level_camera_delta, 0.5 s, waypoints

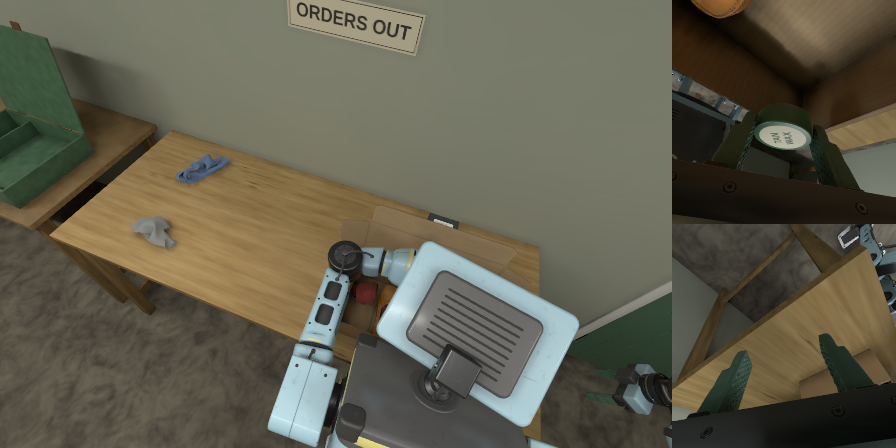R 753 901 182, -23 94 25, -73 0 -68, 70. L 391 938 296, 7 86 -50, 99 1 16, 54. Base. Camera 1071, 5 79 61, 100 -6 0

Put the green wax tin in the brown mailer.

R499500500 L500556500500500500496 B500500500
